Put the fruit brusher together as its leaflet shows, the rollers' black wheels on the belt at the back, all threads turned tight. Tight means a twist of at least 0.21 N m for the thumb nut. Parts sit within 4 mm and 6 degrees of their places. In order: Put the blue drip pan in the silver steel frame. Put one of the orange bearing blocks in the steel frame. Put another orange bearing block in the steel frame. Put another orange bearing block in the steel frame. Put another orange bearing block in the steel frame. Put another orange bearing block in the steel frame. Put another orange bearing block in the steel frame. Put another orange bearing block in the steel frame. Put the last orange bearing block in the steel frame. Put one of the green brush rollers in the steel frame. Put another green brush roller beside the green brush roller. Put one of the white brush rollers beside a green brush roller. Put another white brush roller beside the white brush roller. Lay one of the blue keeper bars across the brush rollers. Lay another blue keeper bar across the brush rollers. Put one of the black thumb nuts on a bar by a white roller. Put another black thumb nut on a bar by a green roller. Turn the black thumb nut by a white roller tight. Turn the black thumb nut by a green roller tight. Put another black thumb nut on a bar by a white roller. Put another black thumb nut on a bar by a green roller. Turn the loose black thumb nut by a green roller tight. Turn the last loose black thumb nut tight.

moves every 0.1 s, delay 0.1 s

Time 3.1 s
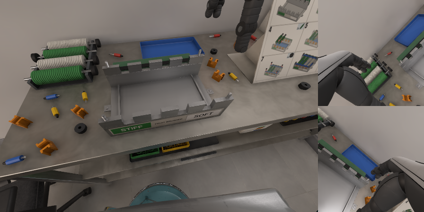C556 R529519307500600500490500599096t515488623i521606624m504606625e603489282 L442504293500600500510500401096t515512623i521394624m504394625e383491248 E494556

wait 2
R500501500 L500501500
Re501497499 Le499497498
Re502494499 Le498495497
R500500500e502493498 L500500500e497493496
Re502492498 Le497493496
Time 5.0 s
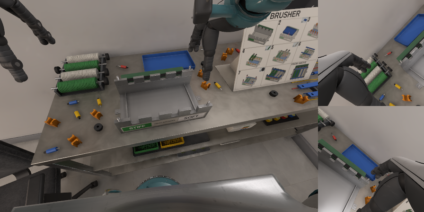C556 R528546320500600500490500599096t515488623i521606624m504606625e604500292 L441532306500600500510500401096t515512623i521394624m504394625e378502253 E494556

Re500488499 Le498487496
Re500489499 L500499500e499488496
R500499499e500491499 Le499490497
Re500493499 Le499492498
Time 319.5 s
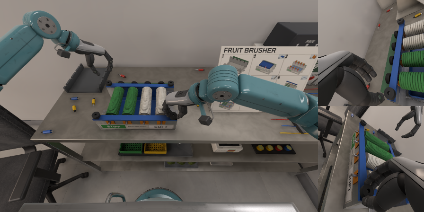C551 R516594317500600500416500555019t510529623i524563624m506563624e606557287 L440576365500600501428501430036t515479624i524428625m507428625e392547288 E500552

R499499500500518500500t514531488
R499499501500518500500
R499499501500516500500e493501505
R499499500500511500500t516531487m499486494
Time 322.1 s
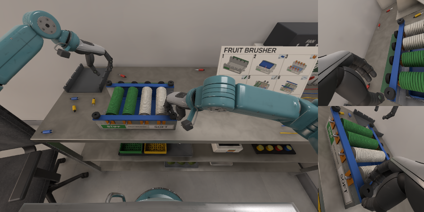C551 R516594317499600500442499581025t510527624i525566625m506566625e602560289 L440576365500600501428501430036t515479624i524428625m507428625e392547288 E500552

Rt504496500i499503500
R500500500i499501500
R500493500
R499480500500501499500
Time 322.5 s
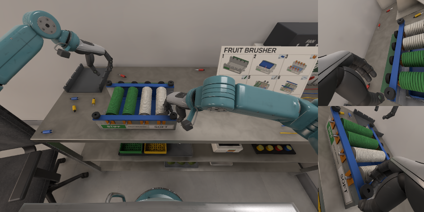C551 R516594317499600500442499581037t514520624i524572625m506572625e602560289 L440576365500600501428501430036t515479624i524428625m507428625e392547288 E500552

R499464500t501501501
R499449500
R500449500
R500464500
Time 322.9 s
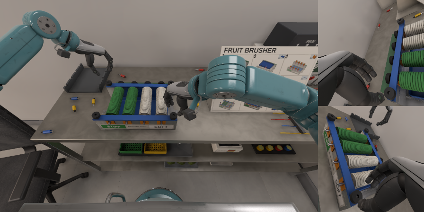C551 R516583317500600500442500582036t515521624i524572625m506572625e600553293 L440576365500600501428501430036t515479624i524428625m507428625e392547288 E500552

R500480500
hold
R500498500
hold
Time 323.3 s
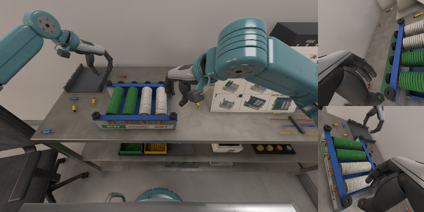C551 R515569317500600501442500582036t515521625i524572625m506572625e598547296 L440576365500600501428501430036t515479624i524428625m507428625e392547288 E500552

hold
hold
hold
hold
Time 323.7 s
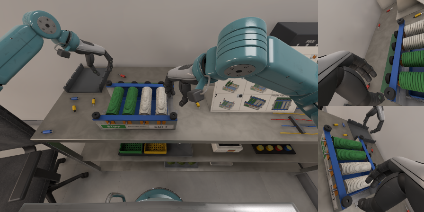C551 R515569317500600500442500582036t515521625i524572625m506572625e598547296 L440576365500600501428501430036t515479624i524428625m507428625e392547288 E500552

hold
hold
hold
hold
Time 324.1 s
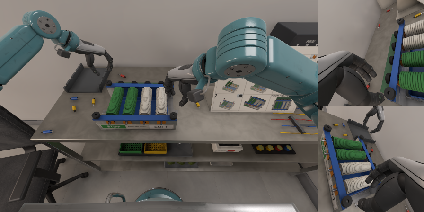C551 R515569317500600500442500582036t515521625i524572625m506572625e598547296 L440576365500600501428501430036t515479624i524428625m507428625e392547288 E500552

done
